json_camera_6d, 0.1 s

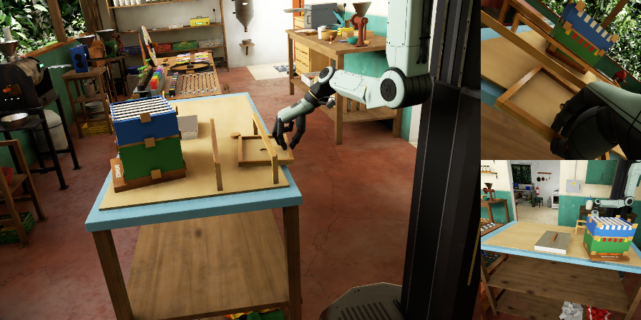R 168 -54 1356, -4 91 40, -100 -5 1, 6, tips 19 44 148, 30 68 150, 8 70 148, -14 49 74. Base. Camera 1403, -8 -91 -40
{"arm": {"position": [0.168, -0.054, 1.356], "rotation": [-0.029, 0.401, -0.916, -0.999, -0.051, 0.009], "gripper": 0.006, "thumb": [0.019, 0.044, 0.148], "index": [0.030, 0.068, 0.150], "middle": [0.008, 0.070, 0.148], "ring": [-0.014, 0.049, 0.074]}, "base": [0.000, 0.000, 0.000]}

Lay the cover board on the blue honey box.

{"arm": {"position": [0.167, -0.053, 1.357], "rotation": [-0.028, 0.403, -0.915, -0.999, -0.048, 0.010], "gripper": 0.000, "thumb": [0.023, 0.070, 0.137], "index": [0.028, 0.052, 0.144], "middle": [0.007, 0.060, 0.143], "ring": [-0.014, 0.050, 0.071]}, "base": [0.000, 0.000, 0.000]}
